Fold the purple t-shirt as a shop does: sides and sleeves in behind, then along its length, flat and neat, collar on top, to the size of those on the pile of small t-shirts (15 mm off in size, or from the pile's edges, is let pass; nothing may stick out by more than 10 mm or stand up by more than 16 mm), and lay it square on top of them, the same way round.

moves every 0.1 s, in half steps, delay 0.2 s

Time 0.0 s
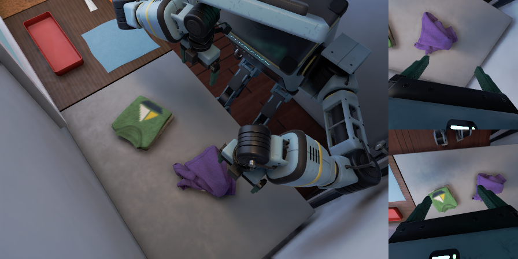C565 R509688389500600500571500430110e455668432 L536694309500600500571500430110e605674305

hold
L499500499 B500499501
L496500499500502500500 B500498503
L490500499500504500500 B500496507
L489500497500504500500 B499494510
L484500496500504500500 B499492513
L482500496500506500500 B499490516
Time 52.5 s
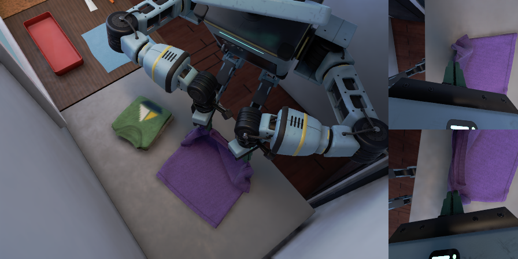C565 R520732361514598487461493408003e450673415 L552732334515598487415506448002e619673326

R524534527491502497500 L526534528493502499500
R524536529493500499500 L527536529491502497500
R524536529492500500500 L526534528490502499500
R526536528490502499500 L524536529491502497500
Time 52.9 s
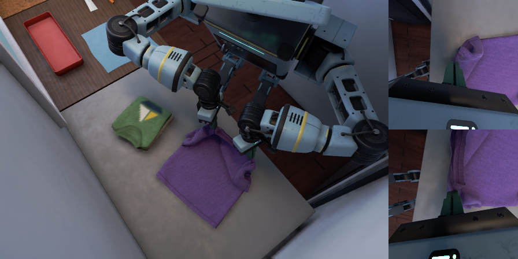C565 R525739366517597482460490409003e449677415 L557738339516597483415505448002e621676326

R526536528491502497500 L524536529493502499500
R524536527493502499500 L526534528492502500500
R524536527492502500500 L526534528492502500500
R523536525490502502500e515520487 L524532527492502500500e490514499
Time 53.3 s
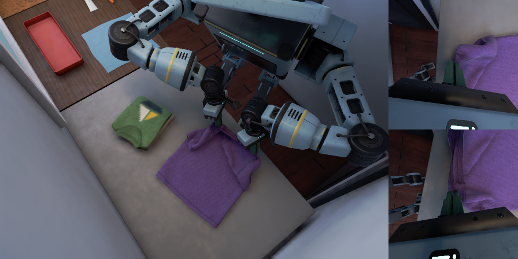C565 R530747373517595475459484410003e450682414 L562746345518595476414503449002e621680326

R519530521492502500500e513516490 L519526521492502500500
R513520515494502500500 L512518514
R506510508 L506510508
L503504503
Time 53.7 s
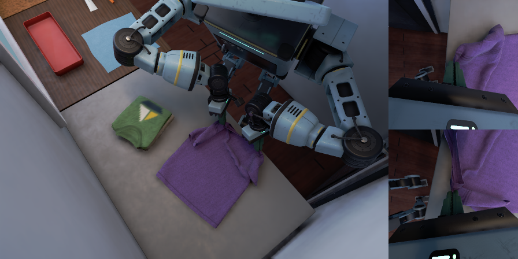C565 R536755379517593468458478412003e452687412 L568754352517593468413499450002e619683325

hold
hold
hold
R500500500501508499500 L506500503499490501500
R500500500501514496500 L510502507497480503500
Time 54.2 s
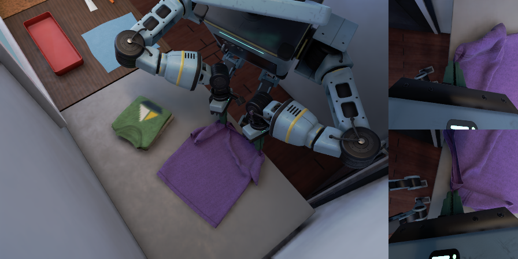C565 R537756380517593467457477413003e453688411 L569755353517593468413499450002e619684325

R499500501503516494500 L511502508497476506500
R499500501503518494500 L511500508499476504500
R499500501503518494500 L511500508499476504500
R499500501503516494500 L509502508499476504500
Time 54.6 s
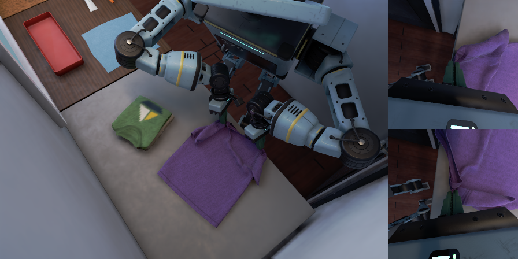C565 R536756380516593467448480417003e453690411 L571755354518593469421495439002e620686326

L506502506
L501500501500494500500
R500500500500502500500
hold
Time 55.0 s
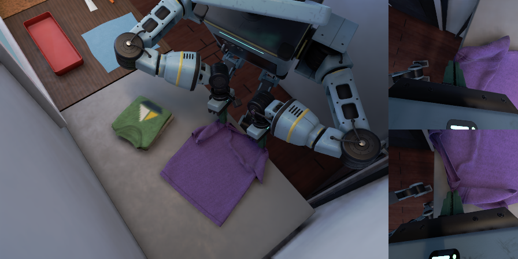C565 R536756380516593467440483422003e452692412 L572756355520594471430493429002e621687326

R500500500500500500500
R500500500500500500533 L501500499500500500534
R500500500500500500500
hold
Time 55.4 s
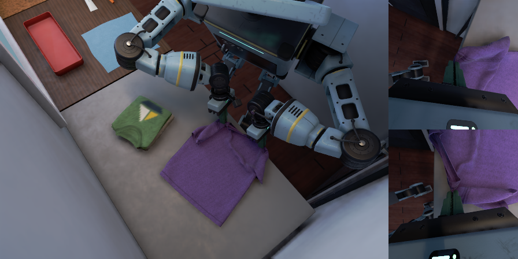C565 R536756380516593467440483422003e452692412 L572755355520594471431493428002e620687326

hold
hold
hold
hold
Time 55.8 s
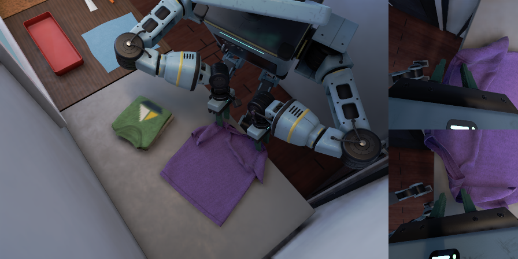C565 R536756380516593467440483422036e452692412 L572756355520594472431493428036e621687326

hold
hold
hold
hold
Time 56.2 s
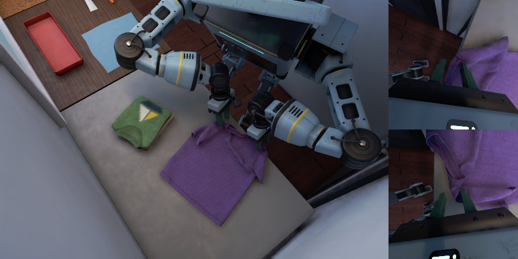C565 R536756380516593467440483422036e452692412 L572755355520594471431493428036e621687326

hold
hold
hold
hold
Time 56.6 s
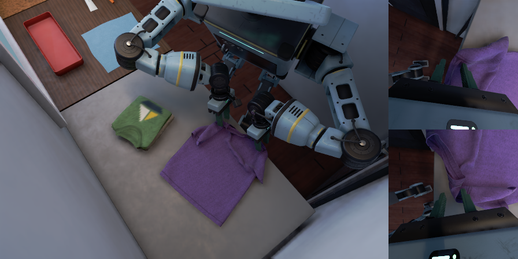C565 R536756380516593467440483422036e452692412 L572755355520594471431493428036e621687326

hold
R497484503 L499484504506498500500
R497466506 L499466507514494500500
R496450510e490462504 L499450507521488498500
R496442510501498501500e493456504 L497444506524482498500
